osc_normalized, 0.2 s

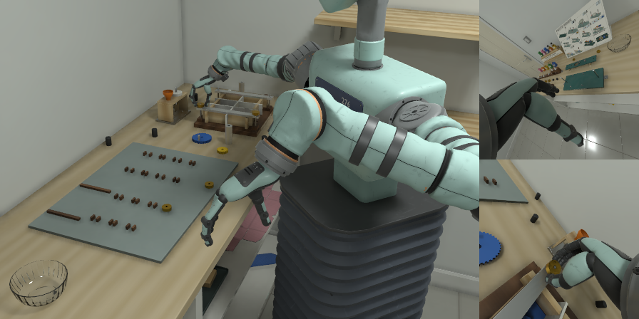R 121 -800 87, 4 5 -100, 86 -51 1, 26, tips 13 20 105, 21 58 105, 5 58 105. L 483 315 361, 0 0 -100, -100 0 0, 81, tips 13 10 103, 18 -89 104, 3 -90 105. Base. Camera 754 893 828, -38 -79 -48, -91 42 2

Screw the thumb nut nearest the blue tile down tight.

[0.003, -0.003, -0.005, -0.027, -0.021, 0.401, 0.23, 0.001, -0.007, -0.001, 0.000, 0.008, 0.000, 0.000, 0.007, 0.000, 0.002, -0.004, 0.000, 0.000, 0.000, 0.000, -1.00, 0.000, 0.000, 0.000, 0.000, 0.000, 0.000, 0.000, 0.000, 0.000, 0.000, 0.000, 0.000]
